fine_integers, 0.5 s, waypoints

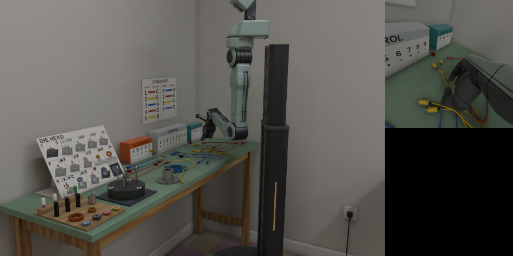R 295 -446 72, 34 -7 -94, -19 -98 0, 10, tips 22 36 129, 24 77 130, 8 52 90, -13 48 80. Base. Camera 193 1939 586, 7 -98 -18, -100 -7 0
29511,-44588,7235,30438,-2897,5473,1010,2219,3550,12872,2357,7720,13033,802,5220,8965,-1343,4849,7993,0,0,0

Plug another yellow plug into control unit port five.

32286,-41221,5005,31028,605,5470,974,2210,3580,12808,2353,7731,13038,793,5229,8919,-1344,4857,7942,-3,0,-2
